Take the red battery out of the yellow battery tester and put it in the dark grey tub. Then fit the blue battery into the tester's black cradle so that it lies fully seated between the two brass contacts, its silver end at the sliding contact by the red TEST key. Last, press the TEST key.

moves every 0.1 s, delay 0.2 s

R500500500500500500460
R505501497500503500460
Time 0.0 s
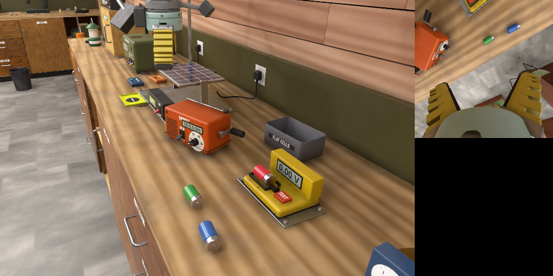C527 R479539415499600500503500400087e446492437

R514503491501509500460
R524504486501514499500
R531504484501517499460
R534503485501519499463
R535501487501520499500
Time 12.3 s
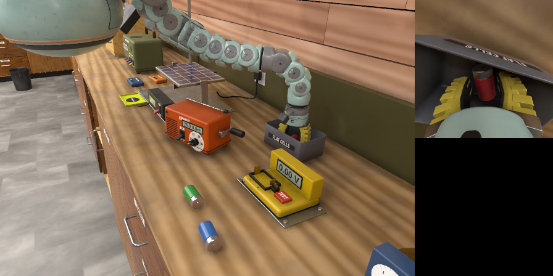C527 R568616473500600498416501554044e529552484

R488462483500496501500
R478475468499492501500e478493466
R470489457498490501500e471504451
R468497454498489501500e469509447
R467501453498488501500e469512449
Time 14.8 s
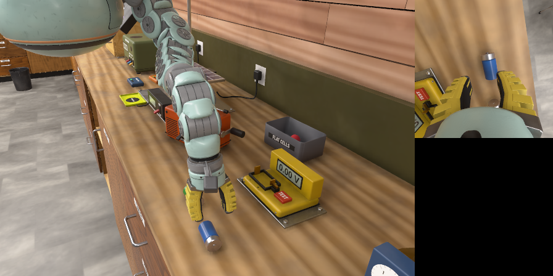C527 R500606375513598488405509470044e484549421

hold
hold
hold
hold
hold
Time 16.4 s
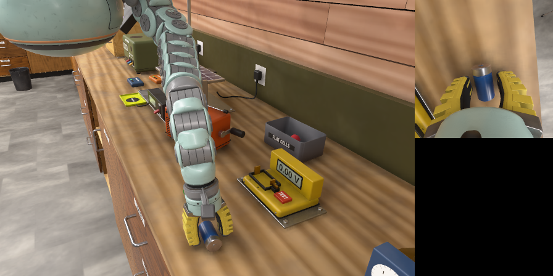C527 R500618374513598488405509469044e486550417

hold
hold
hold
hold
R503493505
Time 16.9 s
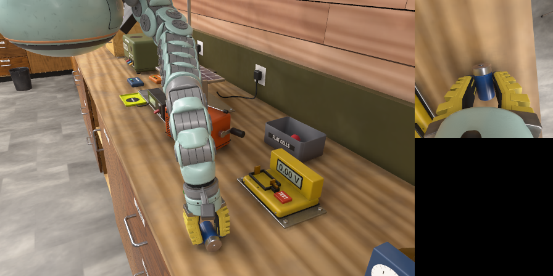C527 R500618374513598488405509469029e486550418

R506482509
R512468515500500500492
R517460519500499500500e494497519
R524464530501498500500
R530474538501497500500
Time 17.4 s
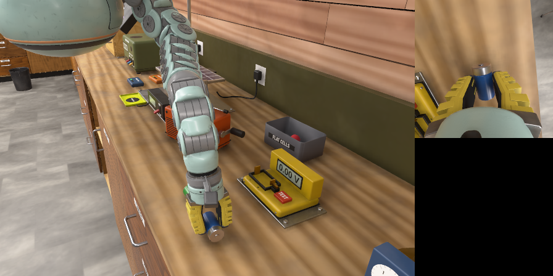C527 R503609378513598487405509469029e485550425

R534486544501496500500
R536495546501495500500
R536499546501496500500
R536499546502496499500
R532501541501497499500
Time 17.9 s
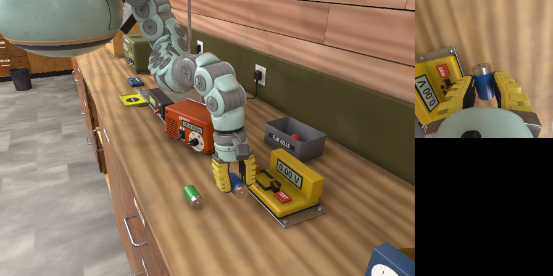C527 R517599395513598487407508464029e483551432

R527502534501498499500
R522504526501499500500
R518505521500499500500
R511505514500499500500
R505503507
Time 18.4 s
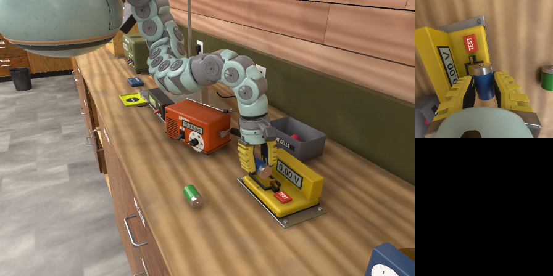C527 R532600414514598489409509459029e488554438

hold
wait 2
R500500500
R501502500
R502504501
R502506501
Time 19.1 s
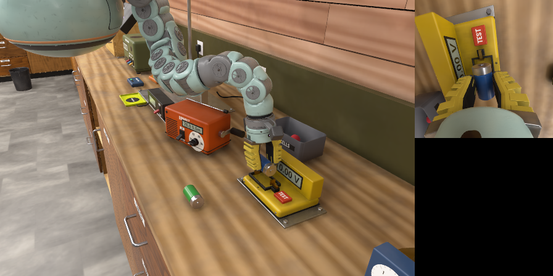C527 R535602418514598490409509459029e490555439

R501506501
R500505501
R500505501
R500505501
R500506501
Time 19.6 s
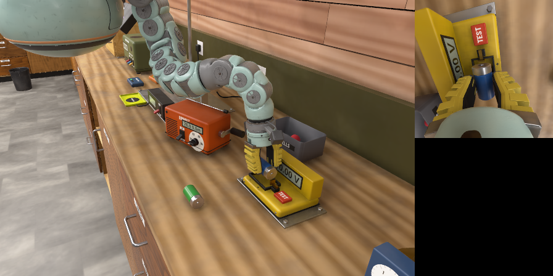C527 R535605418514598490409509459029e491557440

R501505501
R501505501
R501505500
R501506500
R501505500
